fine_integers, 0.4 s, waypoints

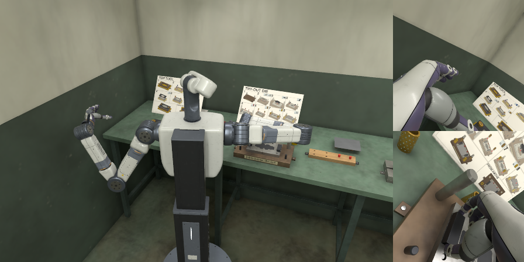R 456 -316 73, -3 -14 -99, 95 -31 1, 39, tips 15 10 124, 15 83 125, 6 45 63, -10 42 56, -22 42 50. L 269 519 355, 84 -49 -23, -54 -79 -28, 96, tips 15 12 123, 21 -106 124, 4 -106 125, -13 -107 122, -28 -104 102. Base. Camera -1170 -144 1075, 86 9 -50, 9 -100 -3
45580,-31619,7288,24636,17838,-1669,3872,1494,1024,12446,1511,8258,12539,623,4534,6252,-1000,4227,5582,-2198,4201,5047,26864,51853,35469,21621,-9419,18451,9600,1500,1196,12309,2111,-10564,12424,396,-10619,12530,-1257,-10691,12154,-2816,-10437,10222,0,0,0

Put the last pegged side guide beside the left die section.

45581,-31609,6980,24639,17829,-1659,3045,1475,936,12440,1510,8168,12539,625,4537,6244,-1048,4178,5655,-2161,4203,5034,26843,51868,35469,21619,-9418,18454,9600,1500,1195,12310,2112,-10563,12425,396,-10616,12531,-1257,-10692,12154,-2816,-10436,10223,2,0,4
